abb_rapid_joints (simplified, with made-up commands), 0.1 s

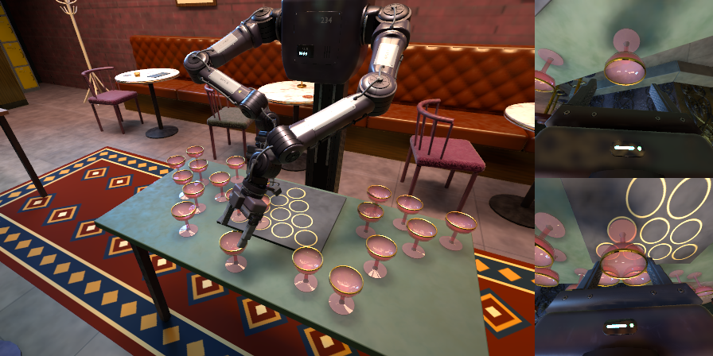R joints 62 36 -100 110 -54 -51 141, 415 -77 869, 41 6 -91, -14 99 0, 78. L joints 61 8 -80 47 -38 -22 79, 678 -12 872, 46 -26 -85, 49 87 0, 97. Torso joints 834. Base. Camera 1124 351 1399, -74 -41 -53, -48 88 -2
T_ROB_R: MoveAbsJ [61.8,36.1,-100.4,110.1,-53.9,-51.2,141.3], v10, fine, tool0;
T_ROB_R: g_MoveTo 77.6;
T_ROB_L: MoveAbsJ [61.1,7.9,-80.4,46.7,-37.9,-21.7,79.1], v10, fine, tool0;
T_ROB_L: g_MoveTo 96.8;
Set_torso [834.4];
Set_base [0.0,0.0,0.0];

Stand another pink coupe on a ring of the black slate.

T_ROB_R: MoveAbsJ [62.5,35.5,-102.7,107.3,-49.8,-49.8,138.5], v150, fine, tool0;
T_ROB_R: g_MoveTo 70.6;
T_ROB_L: MoveAbsJ [60.2,4.7,-81.2,40.4,-35.5,-19.2,76.8], v300, fine, tool0;
